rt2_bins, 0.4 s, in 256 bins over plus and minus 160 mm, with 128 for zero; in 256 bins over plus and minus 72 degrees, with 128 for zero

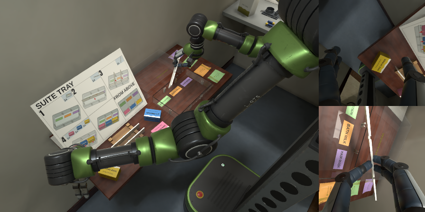R 552 -46 130, 48 25 -84, 74 41 54, 0, tips 0 -7 144, 12 8 146, -12 8 146. L 443 594 110, 0 0 -100, 72 -70 0, 126, tips 0 75 145, 12 -74 147, -12 -74 147. Base. Camera 56 664 895, 40 -47 -79, -74 -67 2

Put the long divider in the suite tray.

0 125 154 125 125 124 182 255 128 128 128 128 128 128 128 128 128 128 128 128 128 128 128 0 128 128 128 128 128 128 128 128 128 128 128 128
